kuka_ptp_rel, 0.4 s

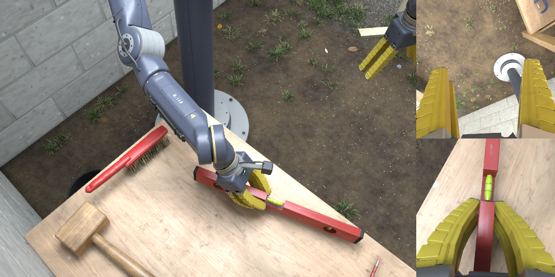R joints 67 -6 -48 33 -139 73 -56, 831 107 41, 29 51 -81, 87 -49 1, 20. L joints 118 -11 121 92 38 79 103, 588 467 229, 0 0 -100, 21 -98 0, 110. Camera 1198 -49 977, -52 4 -85, 11 99 -2

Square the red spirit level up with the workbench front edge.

R: PTP_REL {A1 -1.64, A2 1.37, A3 -0.84, A4 5.36, A5 -2.20, A6 0.28, A7 5.52}
R: GRIP(1.9)
